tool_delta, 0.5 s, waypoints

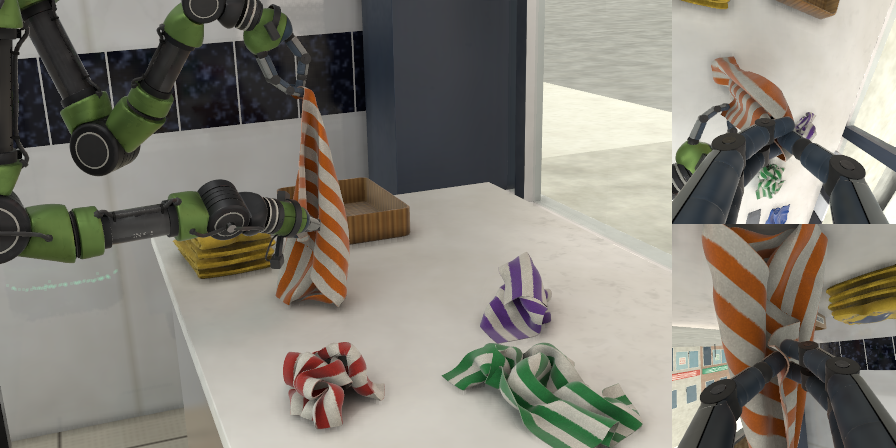R -92 478 1488, 18 42 89, -98 0 20, 0, tips 0 -6 146, 12 5 149, -12 5 147. L -83 233 1564, 41 90 14, 83 -43 35, 0, tips 0 2 144, 12 1 146, -12 -3 148. Base. Camera 644, -2 30 95, 100 5 0

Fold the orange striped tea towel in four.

R489496484505514503500t500526484i500476487m500480490 L512494501492500500500t500478486i500517490m500522488 B500500500
